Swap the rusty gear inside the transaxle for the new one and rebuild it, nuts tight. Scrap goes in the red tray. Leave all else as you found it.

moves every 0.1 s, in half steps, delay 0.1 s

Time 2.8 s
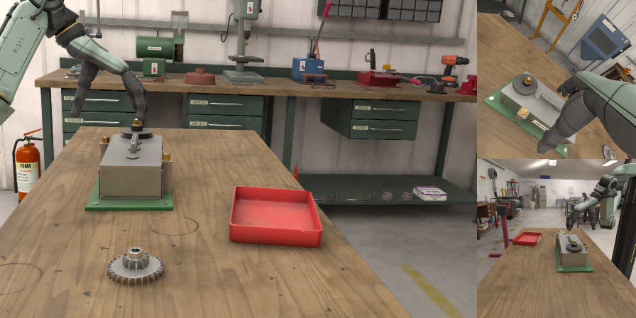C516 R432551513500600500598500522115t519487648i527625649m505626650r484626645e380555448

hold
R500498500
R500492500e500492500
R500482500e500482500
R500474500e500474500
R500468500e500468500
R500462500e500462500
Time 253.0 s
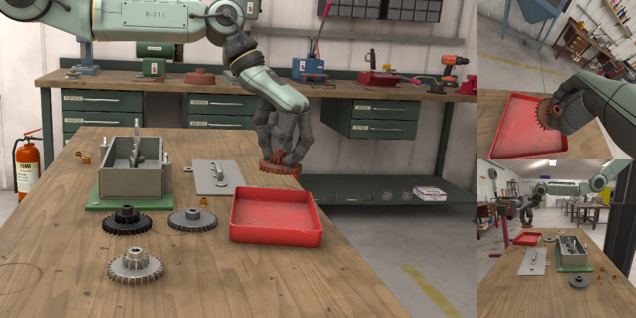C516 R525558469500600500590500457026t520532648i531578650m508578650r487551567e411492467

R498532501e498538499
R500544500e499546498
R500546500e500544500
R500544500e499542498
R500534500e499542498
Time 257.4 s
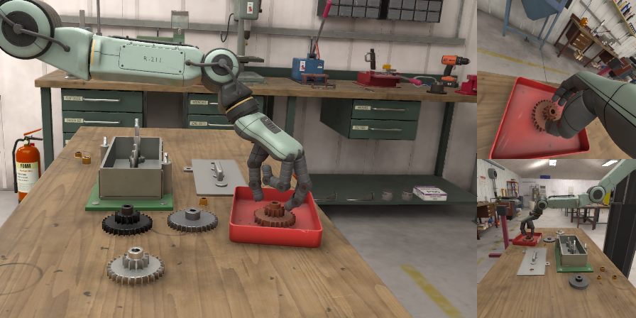C516 R524578469500600501590500457048t520523648i530589650m508590650r487548579e410508466

R454464452500508500500
R438478438500510500500
R429490428501510502500
R423500423499508502500
R423502423499510502500
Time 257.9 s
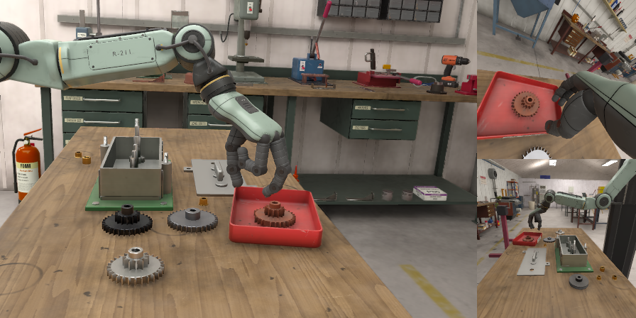C516 R511569456501600501587500451048t520523648i530589650m508590650r487548579e397519461

R423504423501510502500
R423502422500510500500
R421502422498510501500
R423502423499508502500
R423504423501508502500
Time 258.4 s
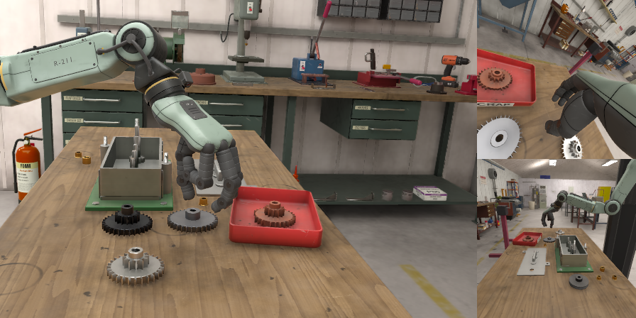C516 R490569434501600500582499443048t520523648i530589650m508590650r487548579e378528454

R423506423501510502500
R432514432499510502500
R445524442498510501500
R463530462
R481528482498504501500
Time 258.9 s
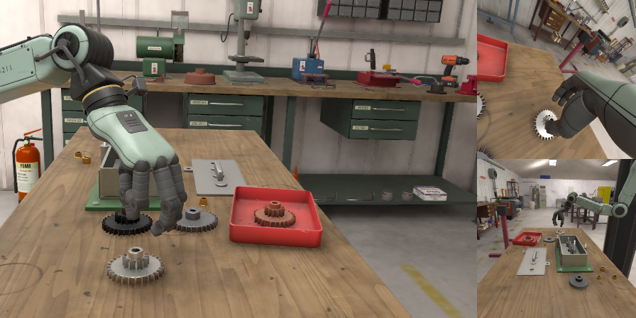C516 R472572415501600501577500436048t520523648i530589650m508590650r487548579e364533451

R495518495
R499508498
hold
R500500500
hold
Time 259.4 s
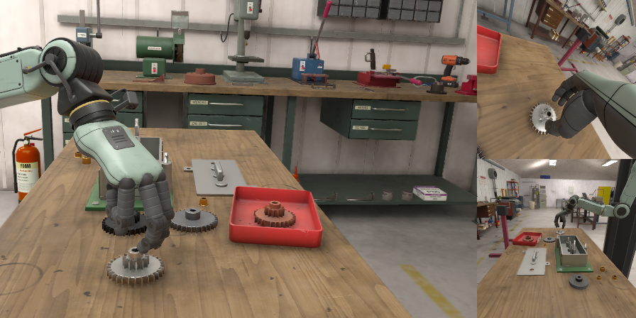C516 R469576412500600500576500435048t520523648i530589650m508590650r487548579e361533452

R500500500501498502500
R500504500501494502500
R501512502500486500500
R501522504500478500500
R499528502500482500500
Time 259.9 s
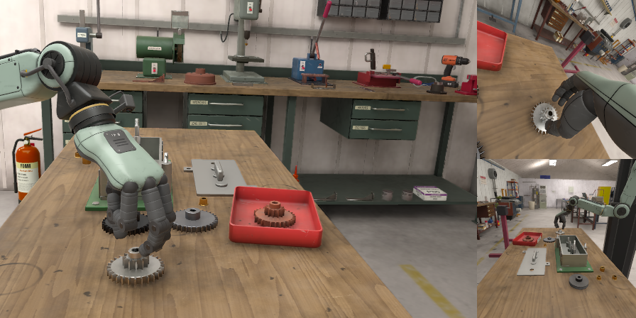C516 R469578413500600500581500441048t520523648i530589650m508590650r487548579e361533451

R498534501
R500530500
R500520500
R500510500
hold
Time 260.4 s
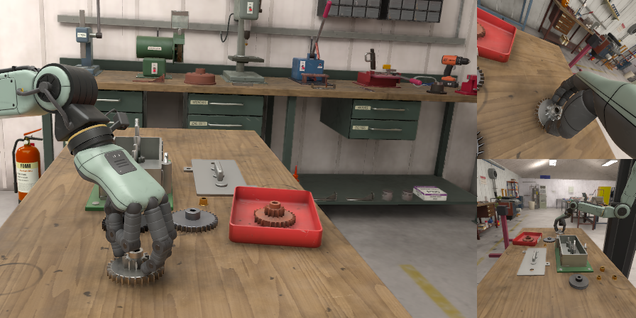C516 R469585413499600500584501446048t520523648i530589650m508590650r487548579e360533451

R498502501
hold
hold
Rt500503500i500497500m500496500
R500500500t500504500i500496500m500495500
Ri500496500
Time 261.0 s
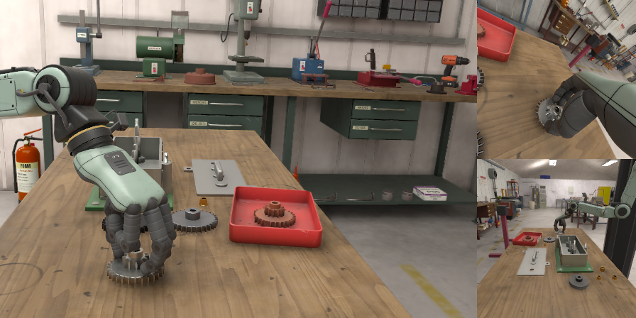C516 R469585413500600500584500446045t520524648i530588650m508588650r487548579e360533451

Rt500503500i500496500m500495500
Rt500503500i500496500m500495500
Rt500503500i500496500m500495500
Rt500503500i500496500m500495500
Rt500504500i500496500m501500500
Rt500499500i500495500m500501500
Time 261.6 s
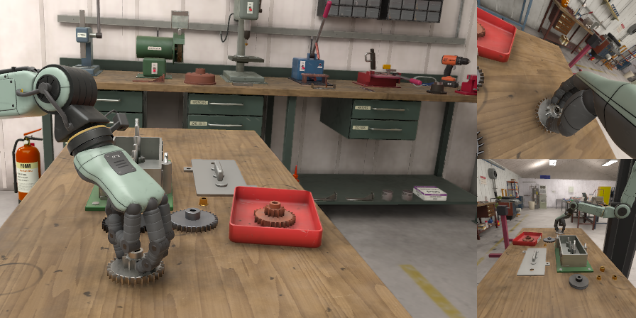C516 R469585413500600500584500446033t520529649i531581650m508580650r487548579e360533451

Rt500508498i500497499m500496498
Rt501521495i499491497m499488496r500500497
Rt502528492i498488496m499485495r500500496
Rt502525493m499488496
R500496500t503525493i498488497m500487496r500500497
R500492500m500487495r500500497
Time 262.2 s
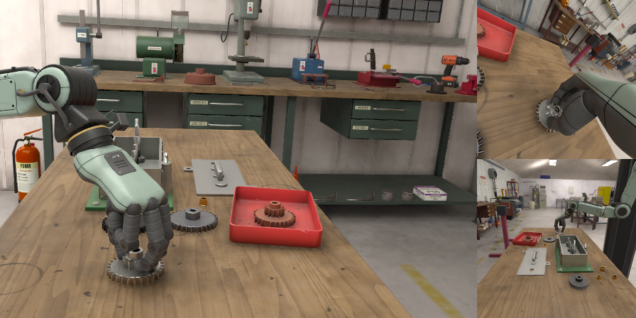C516 R469585413500600500584500446028t520532648i531579649m507578649r487548576e360533451

R500486500t502526492i498487497m500486495r500500497
R500478500t502530490i498485496m500484494r500501497
R500476500t502533488i498483495m500483493r500501497
R500480500t502535487i498483494m500482492r500501497
R502484499r500501497
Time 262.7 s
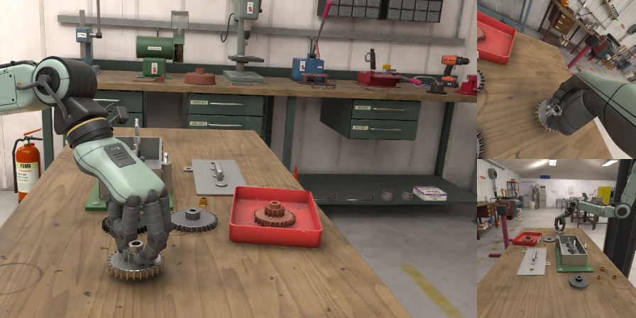C516 R469582413500600500584500446027t521532648i531579650m508578650r487549571e360533451

hold
hold
Rr500502499
R498490501e500494500
R498476501e500480500
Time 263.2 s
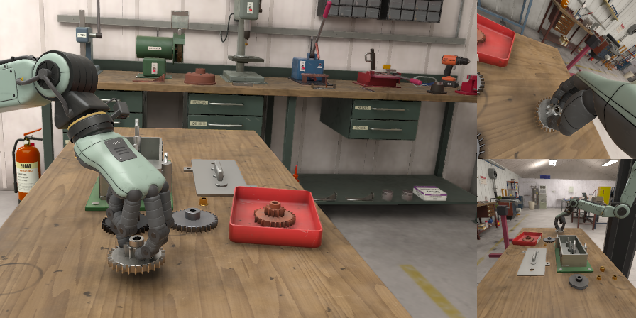C516 R469580413500600500584500446027t520532648i532578649m508578650r487551568e360533451

R500462500e500466500
R499452498e502458499
R499446498e502458499
R500450500e500460500
R501462502e500460500
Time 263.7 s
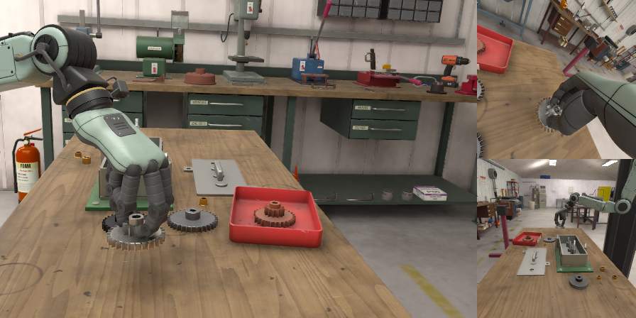C516 R469570413500600500584500446027t520532648i532578649m508578650r487552567e360525451

R498476501e498464501
hold
hold
R500498500
hold
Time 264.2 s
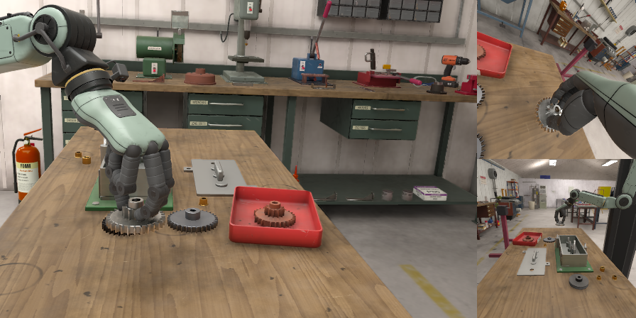C516 R469565413499600500584501446027t520532648i532578649m508578650r487552567e360518451

hold
R499490502
R497480505
R496472518
R494466533500502500500
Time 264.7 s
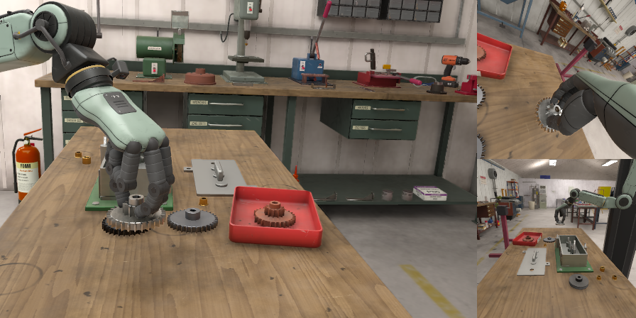C516 R469564413500600500584500446027t520532648i532578649m508578650r487552567e360518451

R492466554
R491470573500502500500
R488478584500504500500
R487484589
R485490589502502499500
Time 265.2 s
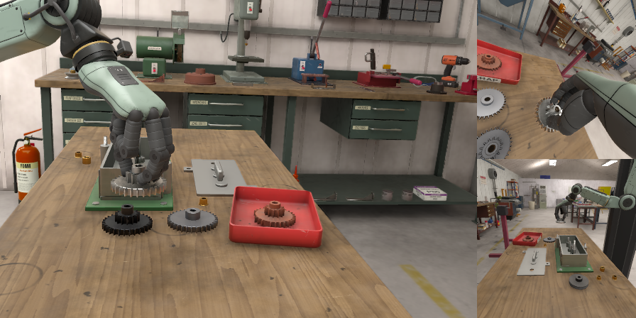C516 R467556429500600500583500444027t520532648i532578649m508578650r487552567e356519455

R485494589502502499500
R483496590501502502500
R485496589501502502500
R485498589502502499500
R482498588502502499500
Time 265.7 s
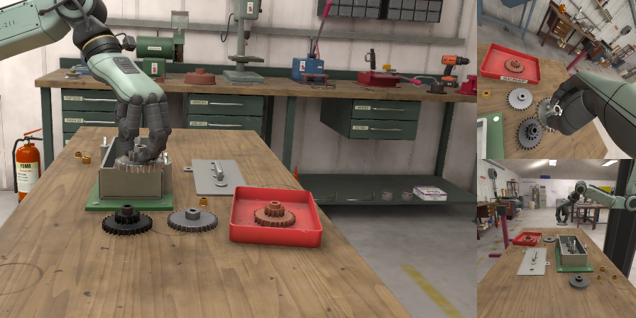C516 R462555454500600499581500442027t520532648i532578649m508578650r487552567e352519458

R480498588502502501500
R482498588502502501500
R482498588501502502500
R480496588500504500500
R480496588
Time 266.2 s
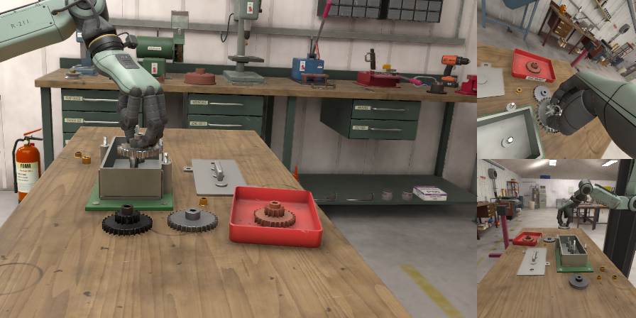C516 R457555481500600500579499439027t520532648i532578649m508578650r487552567e353519463

R479498589502502501500
R479498589502502501500
R478500587501502502500
R478500587501502502500
R478502587502502501500
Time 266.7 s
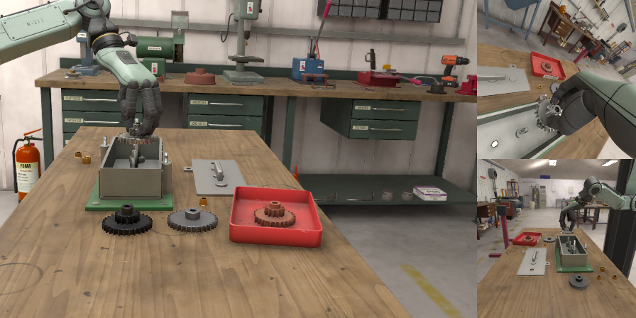C516 R451555502500600499578499437027t520532648i532578649m508578650r487552567e357518469

R477508583502502499500
R477512577500502500500
R482516563501502502500
R488520547502502501500
R492520525
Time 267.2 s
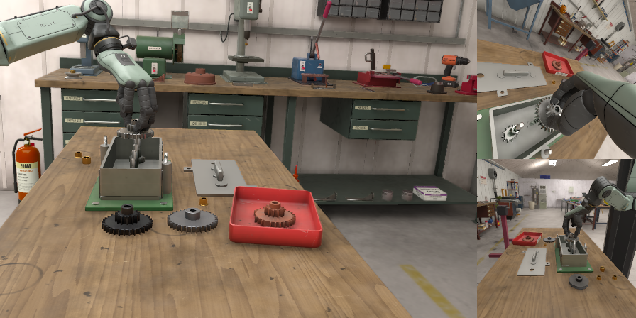C516 R445559524500600499576499435027t520532648i532578649m508578650r487552567e361516478

R496514509
R499506502
hold
hold
Rt504535487i496483494
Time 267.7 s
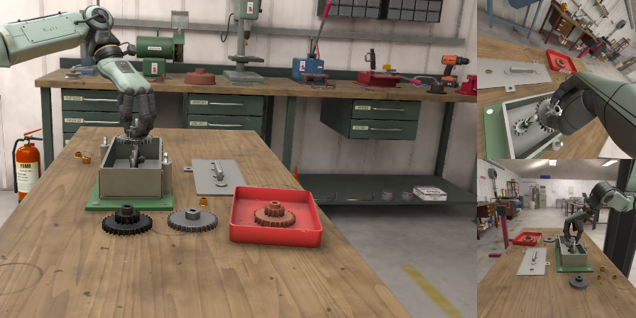C516 R444563528500600500576500435027t520532648i532578649m508578650r487552567e361515480

hold
R501502498
R503506497500498500500
R502510499
R500510500500498500500
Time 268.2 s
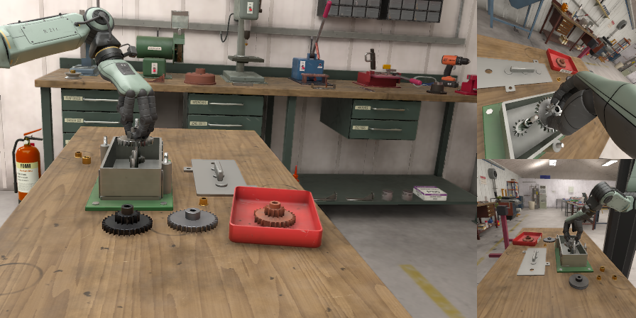C516 R444564527500600500577500436027t521532648i530578649m508577650r487552567e361515480

R500510500
R500508500
hold
hold
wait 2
R499506498t502535487
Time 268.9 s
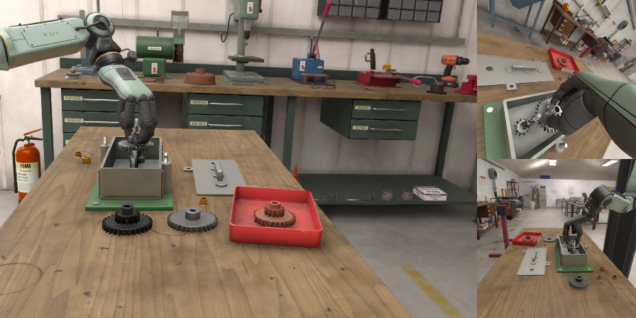C516 R444567528500600500577500436027t521532648i530578649m508577650r487552567e361516479

R499518498
R500528500
R500532500
R499530498
R499526498
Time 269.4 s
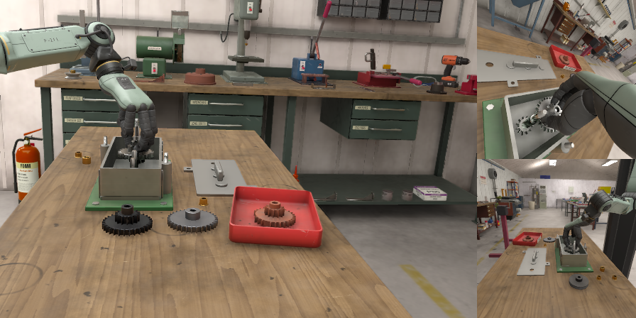C516 R444573528500600500577500436027t521532648i530578649m508577650r487552567e361516479

R499518498
R499512498
hold
hold
hold
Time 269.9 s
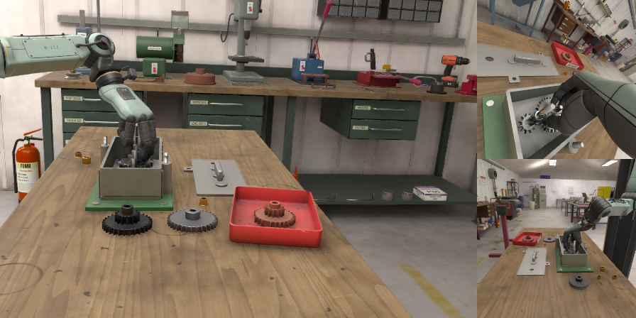C516 R444578528500600500577500436027t521532648i530578649m508577650r487552567e361516479

R500500500
R500504500
R499506498t501535487
R499504498
hold
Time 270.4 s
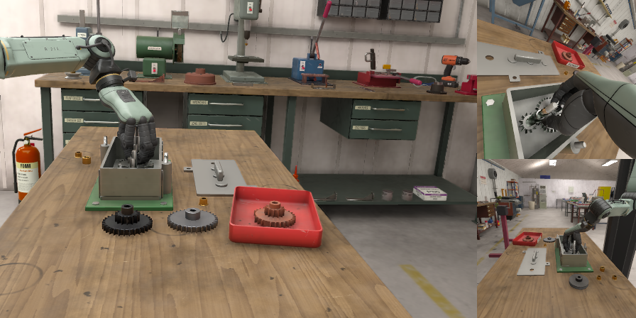C516 R444579528500600500577500436027t521532648i530578649m508577650r487552567e361516479

hold
R499500498t500527491i498487496m500487494
Rt500509498i499496499m500495498
Rt500499500i500501500m500501500
hold
Ri500501500m500501500
Rt500500499m500501500
Rt500498500i499503500m500503500
Rt499494500i499507500m500508500r500498503
Rt499492500i500511500m501512500r500497507
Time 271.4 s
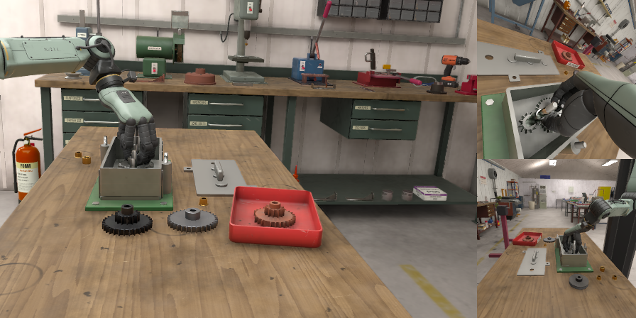C516 R444579527500600500577500436033t521529648i531582650m507580650r487552567e361516479

Rt499494500i500508500m501508500r500497508
Rt499498500i501503500m501503500r500499507
Ri500498500m500499500r500500505
Rt500501500
Rr500500502
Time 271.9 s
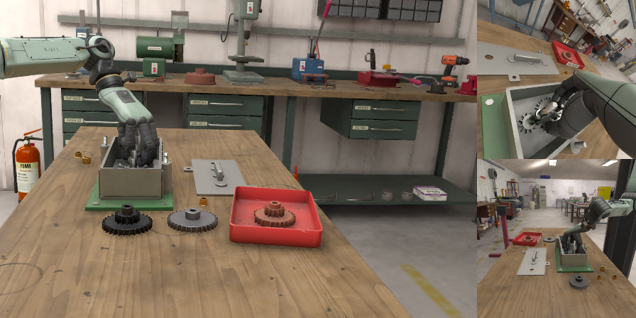C516 R444579527500600500577500436049t520522648i531590650m508590650r487549578e361516479

R500498500
R500496500
R500494500
R500488500
R500478500
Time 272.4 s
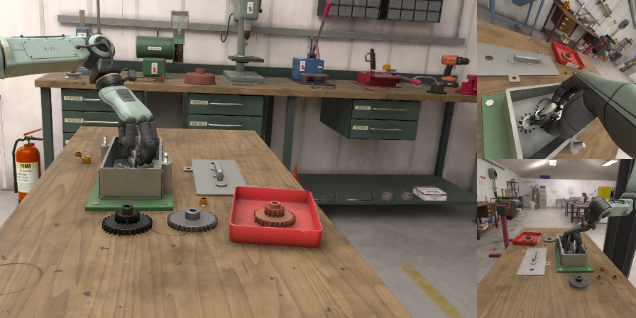C516 R444578527500600500577500436048t520523648i530589650m508589650r487549579e361516479

R500464500
R500450500
R498442501
R497440503498498501500
R479442514498494501500
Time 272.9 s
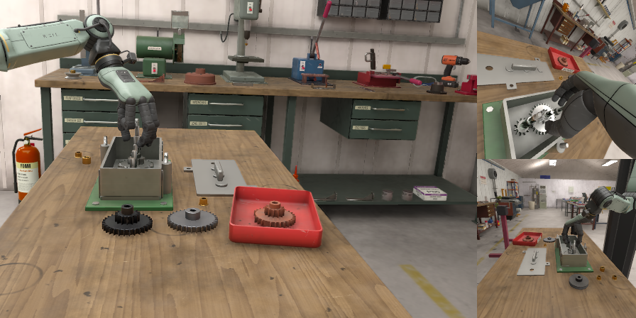C516 R444566527500600500577500436048t520523648i530589650m508589650r487549579e361516479

R458448528500488500500
R436464540500486500500
R422480548500486500500
R417494554501486502500
R418506556501486502500
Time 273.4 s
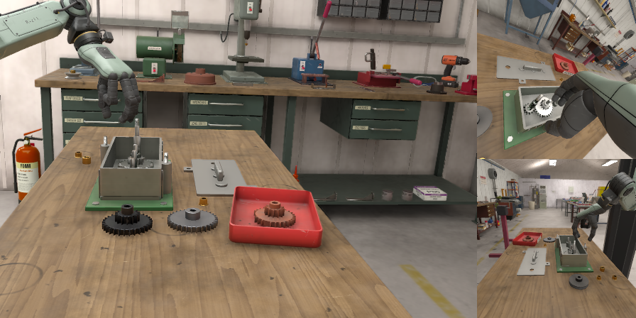C516 R429556537501600500584499446048t520523648i530589650m508589650r487549579e356517479

R421526553499486502500
R428546547499486502500
R443566536501484502500
R459578526502484501500
R475578515502486501500
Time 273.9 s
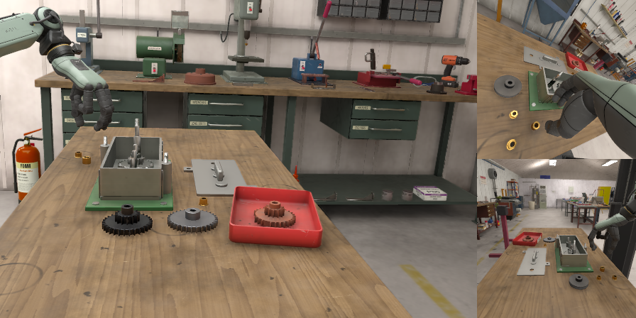C516 R410567549500600499591499458048t520523648i530589650m508589650r487549579e350517479

R488568508502490501500
R494548502501494502500
R498528501500496500500
R500512500
hold
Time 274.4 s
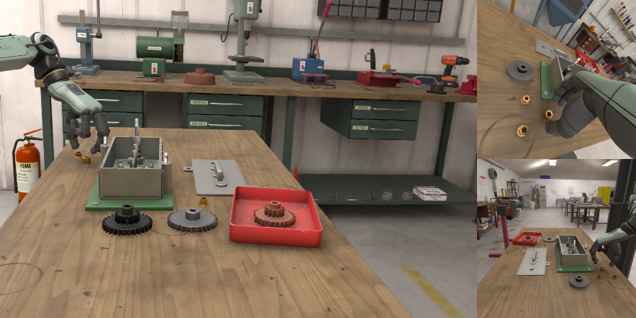C516 R408581550500600499593500465048t520523648i530589650m508589650r487549579e348518477

hold
hold
hold
R500508500t500503500i500497500m500497500
R500516500t500504500i500495500m500495500
R500524500t500504500m500495500
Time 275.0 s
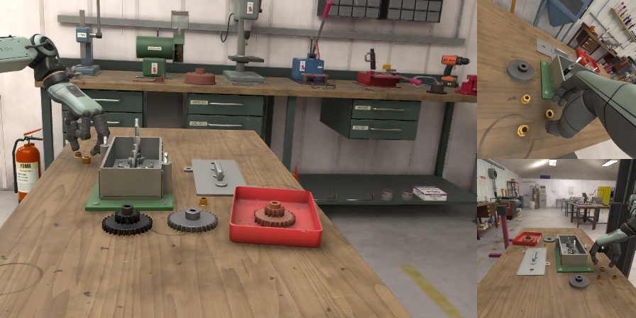C516 R408582550500600500593500464045t520524648i530587650m508588650r487549579e348518477

R500528500t500504500i500496500m500496500
R500524500t500503500
R500516500t500499500i501500500m500499500
R500508500t500507499i500496499m500496499r500500499
Rt499500500i500499500m500499500r500500501
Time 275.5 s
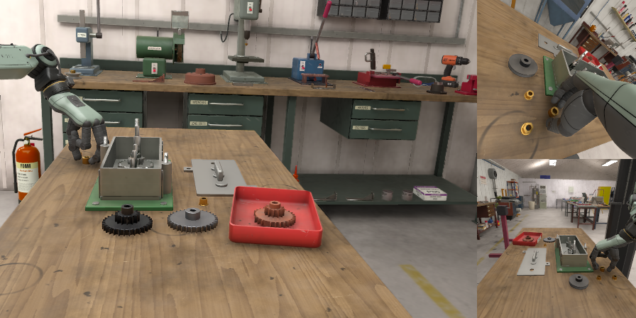C516 R408588550500600500593500464036t520528648i531583650m508583650r487549579e349518477

Rt500503500i500499500m500499500
Rt501511498i499494499m500495499r500500498
Rt500500501i500499500m500499500r500499500
Rt500501501i500497501m500497501
Rt499500501i501498501m500497501r500500501
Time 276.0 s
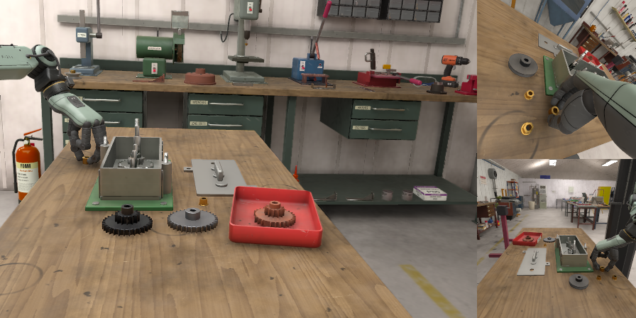C516 R408588550500600500593500464025t520534648i530578649m508578649r487548579e349518477

Rt500504500i500496500m500496500
Rt500505500i500494500m500494500
Rt500505500i500495500m500495500
Rt500504500i500495500m500495500
Rt500501499i500499499m500499499
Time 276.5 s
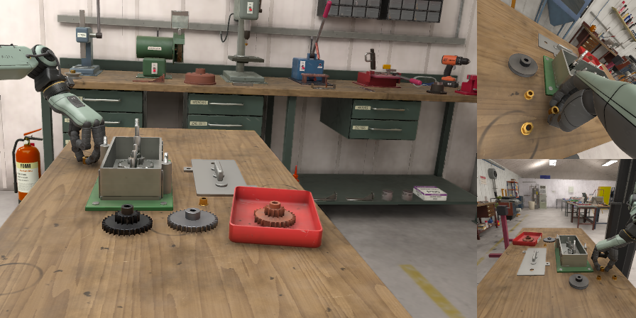C516 R408588550500600500593500464016t520538649i531573650m508572650r487548579e349518477

Rt500505498i499498499m500498499r500500499
Rt501509497i499496498m500497498r500500496
Rt501511497i499495499m500495498
R500494500r500500496
R500490500r500500497
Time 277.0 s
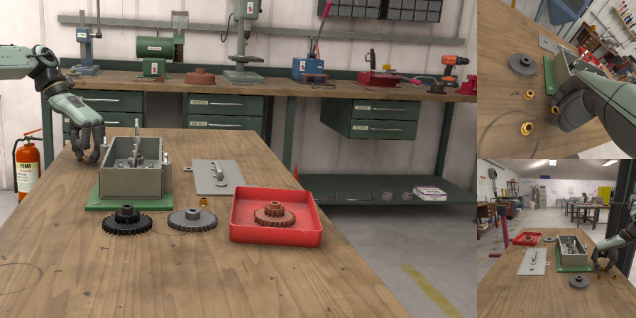C516 R408588550500600500593500464014t520539648i531572650m508572650r487548576e349518477

R500486500r500500497
R500482500r500501497
R500482500
R500484500r500501497
hold
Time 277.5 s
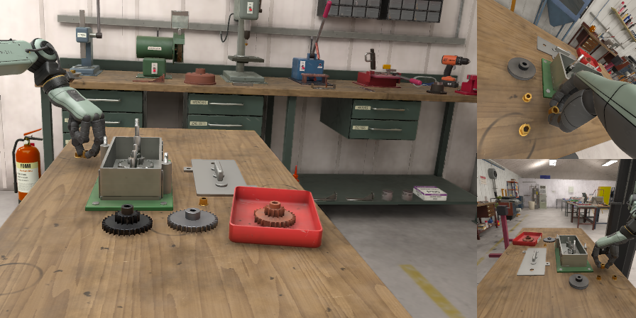C516 R408583550500600500593500464014t520539648i531572650m508572650r487549571e348518477

Rr500501497
hold
hold
R500490500t500509498i499495498r500501499
R500478500
R500458500
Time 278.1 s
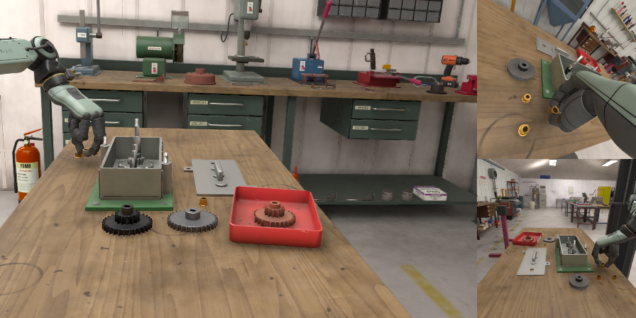C516 R408582550500600500593500464014t520539648i531572650m508572650r487551568e348518477

R500440500500498500500
R503422497500496500500
R511412493
R528414482500498500500
R548428470500496500500
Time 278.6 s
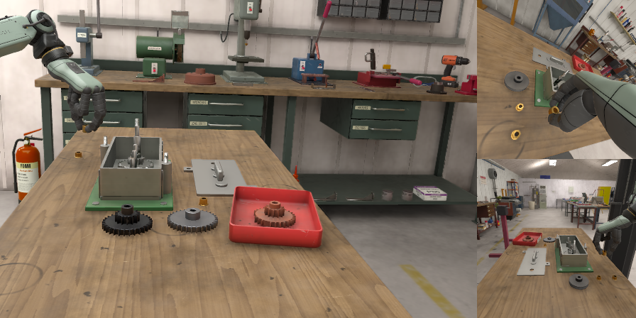C516 R409564550500600500594500466014t519539648i531572650m508571650r487551567e348518476

R565452457498496501500
R578476450498496501500
R583492446
R583502446499498498500
R580514449499498498500
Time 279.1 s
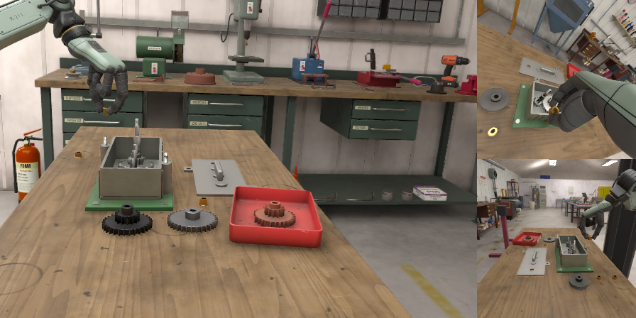C516 R427553538499600500595501469014t519539648i531571650m508571650r487551567e352518474

R572528453499496498500
R555544466
R534552478501498498500
R514544490
R503528497
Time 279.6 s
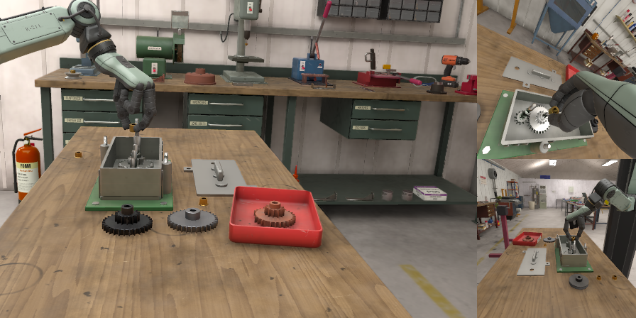C516 R444563528499600500596501472014t519539648i531572650m508571650r487551567e355518471

R500514500499500498500
hold
hold
hold
R498506501t502510497
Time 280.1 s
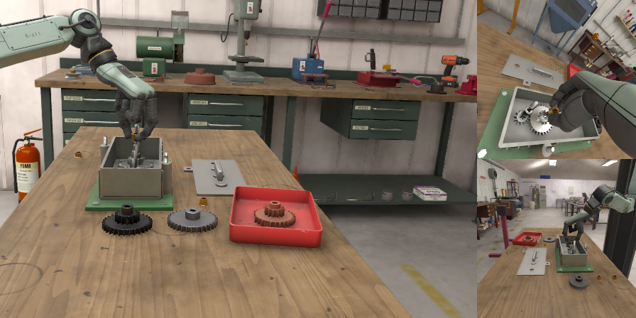C516 R444565528500600500596500472014t519539648i531572650m508571650r487551567e354518470

R498510501
R498514501
R501514502
R500512500
R500508500
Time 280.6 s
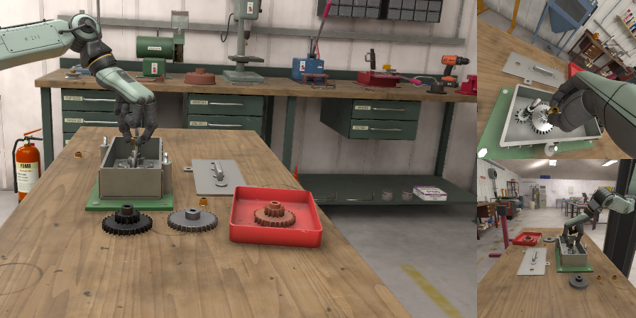C516 R444568528500600500596500472014t520539648i531572650m508571650r487551567e354518470

R500506500
hold
hold
hold
R500506500
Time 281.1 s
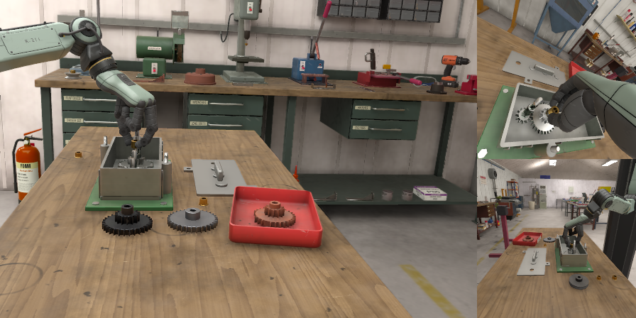C516 R444569528500600500596500472014t520539648i531572650m508571650r487551567e354518470

R498514501
R498518501
R500516500t500509498
R500510500
hold
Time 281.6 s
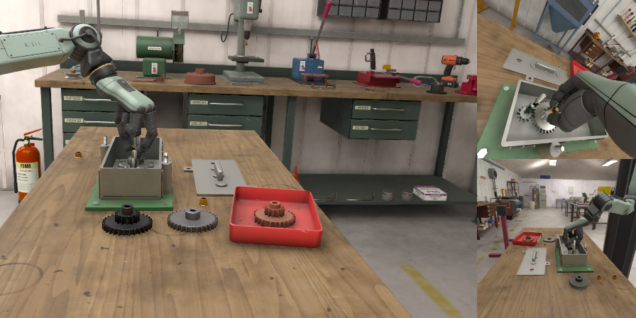C516 R444573528500600500596500472014t520539648i531572650m508571650r487551567e354518470

hold
Rt500505499i500498499m500498499
R500500500t500499500i500499500m500499500
Ri500501500m500501500
Rt500499500
Ri500501500m500501500
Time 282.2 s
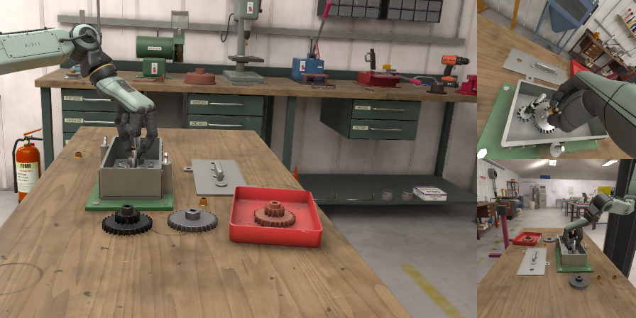C516 R444573528500600500596500472017t520537649i531573650m508573650r487551567e354518470

Rt500499500i500502500m500502500
Rt500495500i500506500m500506500r500500501
Rt500492500i500508500m500511500r500498506
Rt500494500m500508500
Rm500504500r500499506
Rr500499506
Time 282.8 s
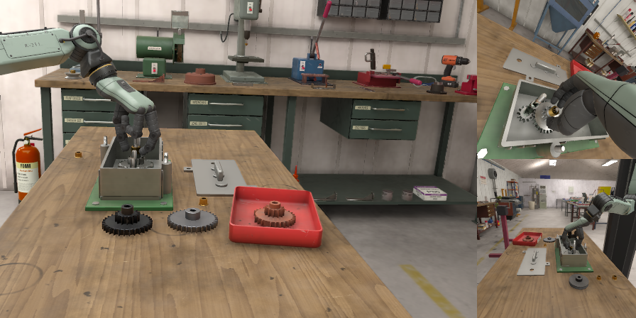C516 R444573528500600500596500472033t520530649i531581650m508583650r487549573e354518470

Rm500499500r500499506
R500498500
hold
R500492500
R500484500
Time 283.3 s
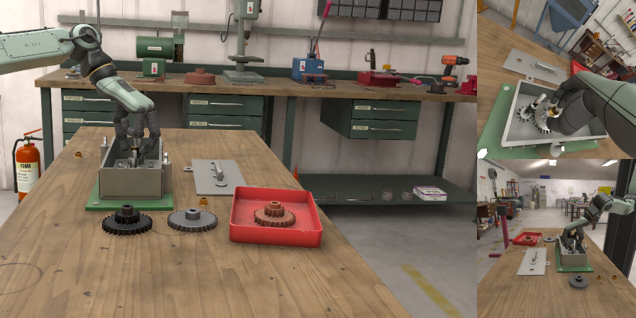C516 R444573528500600500596500472033t519530649i531582650m508582650r487548579e354518470

R500470500
R500454500
R503444487500502500500
R506448461500508500500
R510462431498512501500
